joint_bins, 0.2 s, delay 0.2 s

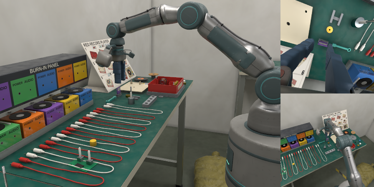R joints 13 46 59 1 75 -10, 709 -155 85, 0 1 -100, 6 100 1, 39. Torso joints 18. Base. Camera 271 995 382, 26 -92 -29, -96 -27 -1

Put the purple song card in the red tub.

128 128 129 128 127 128 110 128 128 128 128
